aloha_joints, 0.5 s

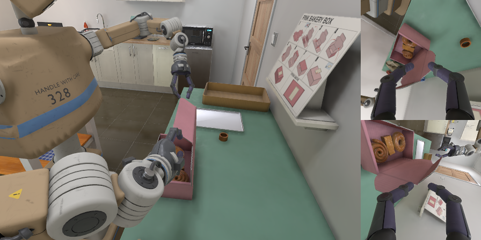R joints 79 55 -80 89 -34 39 53, 481 -163 258, 17 92 -35, -10 37 92, 30, tips 0 -23 146, 0 23 147. L joints 113 51 -106 100 -55 25 8, 451 215 235, 17 -53 -83, 80 57 -20, 30, tips 0 23 146, 0 -23 147. Torso joints 560. Base. Camera 523 -550 573, -9 85 -52, 99 12 2
[1.968, 0.882, -1.848, 1.746, -0.961, 0.440, 0.139, 0.23, 0.000, 0.023, 0.146, 0.000, -0.023, 0.147, 1.382, 0.957, -1.390, 1.557, -0.591, 0.676, 0.927, 0.24, 0.000, -0.023, 0.146, 0.000, 0.023, 0.147, 0.560, 0.000, 0.000, 0.000]

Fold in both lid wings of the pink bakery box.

[1.966, 0.743, -1.902, 1.479, -0.903, 0.544, -0.271, 0.24, 0.000, 0.024, 0.146, 0.000, -0.023, 0.147, 1.842, 0.776, -1.816, 1.317, -0.852, 0.812, 0.098, 0.24, 0.000, -0.024, 0.146, 0.000, 0.023, 0.147, 0.560, 0.000, 0.000, 0.000]
